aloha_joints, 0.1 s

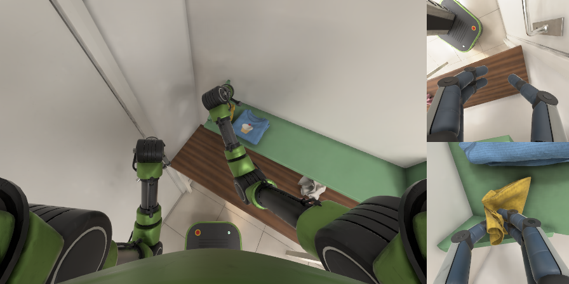R joints -25 27 96 -46 -76 -130, 689 -64 1239, 40 -11 -91, -78 49 -40, 0, tips 0 -8 145, 12 7 148, -12 6 147. L joints -6 -11 141 -22 -92 -148, 412 227 1177, 7 -4 -100, 83 55 4, 34, tips 0 26 145, 12 -25 146, -12 -25 146. Torso joints 840. Base. Camera 102 1 1831, 52 0 -85, 0 -100 0
[-0.097, -0.186, 2.452, -0.389, -1.613, -2.584, 0.27, 0.000, 0.026, 0.145, 0.012, -0.025, 0.146, -0.012, -0.025, 0.146, -0.437, 0.463, 1.673, -0.808, -1.331, -2.275, 0.00, 0.000, -0.008, 0.145, 0.012, 0.007, 0.148, -0.012, 0.006, 0.147, 0.840, 0.000, 0.000, 0.000]

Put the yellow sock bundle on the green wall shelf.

[-0.097, -0.186, 2.452, -0.389, -1.612, -2.584, 0.27, 0.000, 0.027, 0.145, 0.012, -0.025, 0.146, -0.012, -0.025, 0.146, -0.494, 0.396, 1.700, -0.983, -1.248, -2.190, 0.00, 0.000, 0.015, 0.132, 0.012, -0.014, 0.137, -0.012, -0.013, 0.137, 0.840, 0.000, 0.000, 0.001]
